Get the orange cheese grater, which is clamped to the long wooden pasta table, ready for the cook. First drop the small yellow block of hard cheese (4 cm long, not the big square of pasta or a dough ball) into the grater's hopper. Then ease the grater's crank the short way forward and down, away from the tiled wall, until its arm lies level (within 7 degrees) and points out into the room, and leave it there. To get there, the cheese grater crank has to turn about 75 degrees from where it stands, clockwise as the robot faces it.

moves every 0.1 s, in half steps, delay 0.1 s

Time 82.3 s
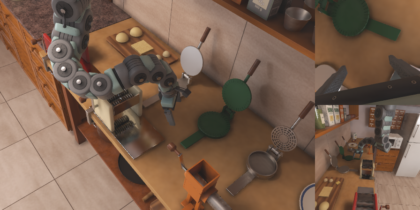C548 R534740460526596514476521405110e465673427

hold
R497498510500498500500
R495494526500494500500
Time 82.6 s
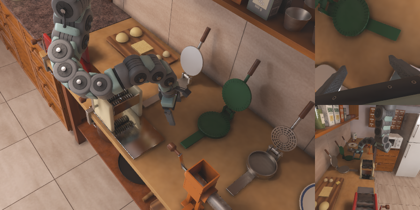C548 R534740460526596514476521405110e465673427

R494488548499488502500
R493482567499482502500e530484513
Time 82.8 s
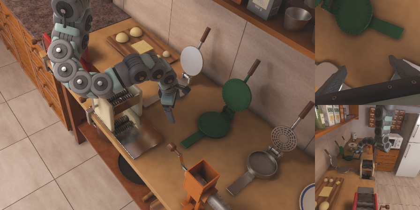C548 R533739463525596515479520404110e465673428

R490478587497478500500e540478517
R486476599496476502500e547482530
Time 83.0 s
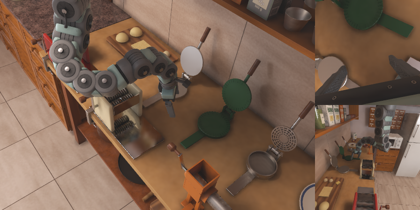C548 R533737471524596516486519403110e468672430

R483476610496476502500e560476537
R483478610496476502500e561482548
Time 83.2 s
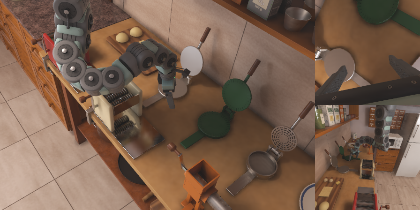C548 R531735482522596516495518402110e473670433

R482480611496478502500e560490560
R480482615496480499490e563482566
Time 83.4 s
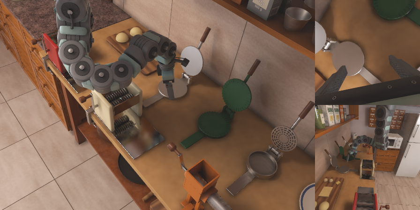C548 R529733494520597516503516401110e480668438

R479486612494484498500e560484577
R475492611491488498482e552492591
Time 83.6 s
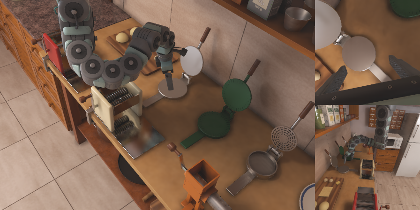C548 R528731506520597515510513401110e486666445

R469496609492492497500e542498601
R467500608492498494481
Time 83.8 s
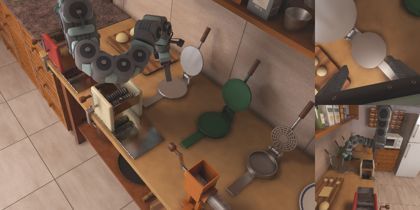C548 R525730518520597513514510401097e492665454

R463508600492504491500
R458516593491508488500
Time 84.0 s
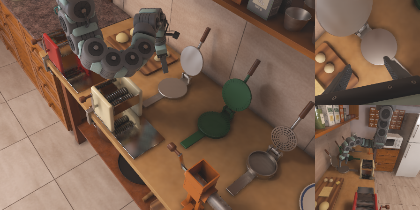C548 R522731529522597510514507401082e495665465

R450520585491512486492
R443522577493514482500
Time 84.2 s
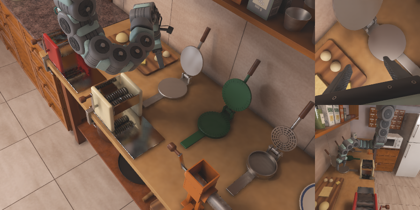C548 R517733538527596505510503401078e495667477

R439522569496516482500
R434520563499514482500
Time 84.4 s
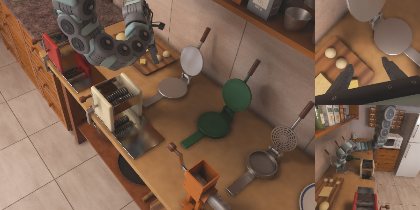C548 R511735546533594501505500400074e492670489

R430514560500508483500e455504581
R435506551501502486500e469486569
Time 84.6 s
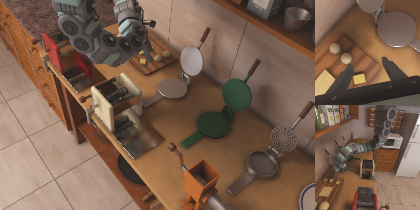C548 R504737553539592499500499400074e486672498

R448500543501500488497e477480555
R459496532502498494500e480486540
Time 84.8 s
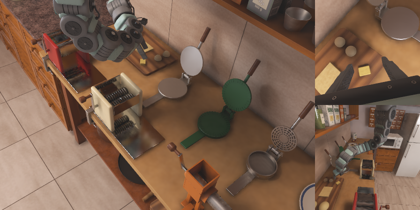C548 R498738558544590499499499400074e483671506

R471494523501496498500e487490525
R486496512e495494514
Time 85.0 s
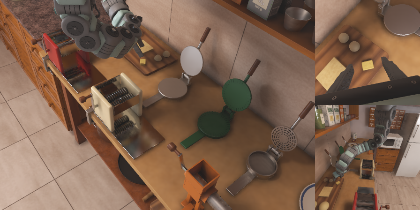C548 R494737561546589500500500400071e481669511

hold
R500500500500500500500
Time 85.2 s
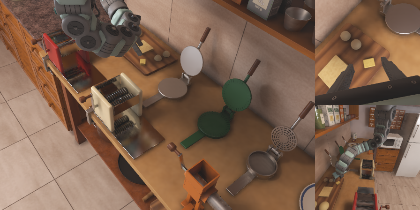C548 R493737563546589500501500400071e480668512

hold
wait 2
R507516500500500500485
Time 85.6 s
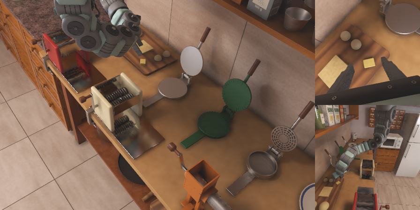C548 R493737562546589500501500400071e480668512

R514532501
R517544498500498500500
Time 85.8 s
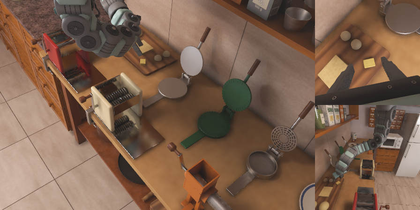C548 R493738563546589500501500400071e480669512

R513550500501496498500
R510552500
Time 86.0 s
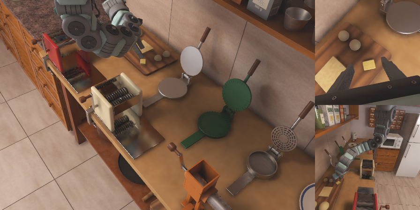C548 R495743562546589500501500400068e480671512

R508548499
R505536504
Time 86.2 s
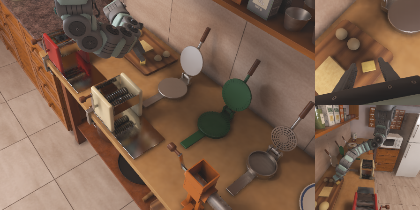C548 R497749562547588500502499400056e479673511

R504530501500502500478
R504520501
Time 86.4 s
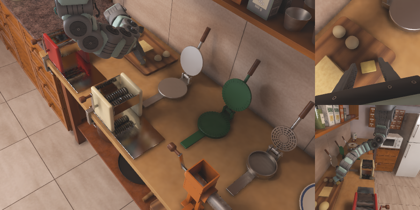C548 R497753562547588501502500400056e479675511

R502512501
R500506500
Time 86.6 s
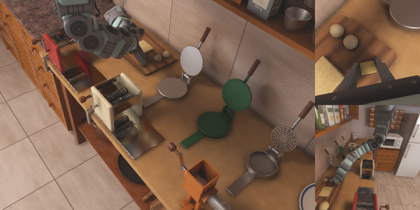C548 R498755562547588500501499400040e478677511

hold
hold
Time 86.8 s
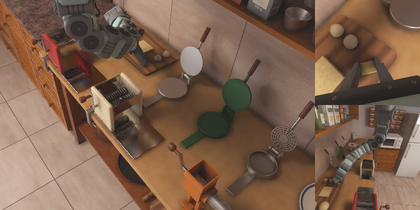C548 R498755562547588500501500400039e478677511

R504494498502500501500
R511478496502502501500
R523454489502506501500
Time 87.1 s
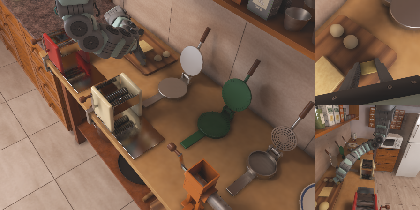C548 R498755562547588500501500400039e479677511

R533438482500508500500
R548430466499508502500
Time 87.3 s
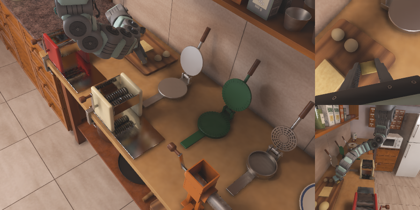C548 R500750562546589501499501400039e481674510

R559428454498504503500
R570434442499502504500
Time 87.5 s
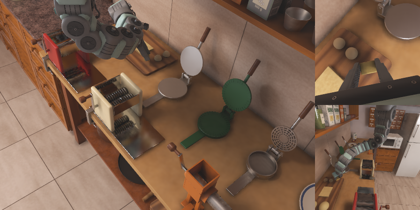C548 R504743558546589500497501400039e485670507

R573442435499502504500
R572452426498502503500e540472425
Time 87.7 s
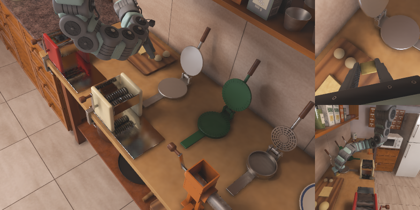C548 R511736553544590499496501400039e491665500

R569458427498502503500e525496426
R569460424500500503500e520498423
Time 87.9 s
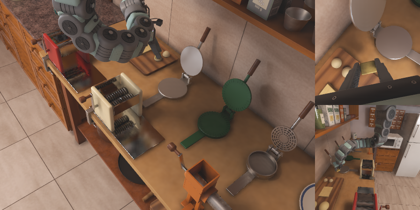C548 R519730546543590499496501400039e495661492

R573462422500502503500e522486419
R574464418e514492421
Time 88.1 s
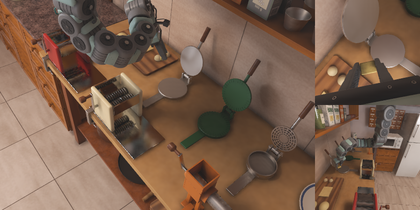C548 R525726538542591499495501400039e497661484

R570466415502500501500e509494417
R567468410503500500500e508486416
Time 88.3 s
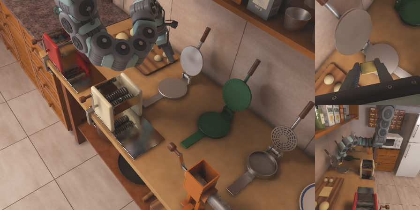C548 R533722529541591499495501400039e499660476

R567468410
R562470409501502498500
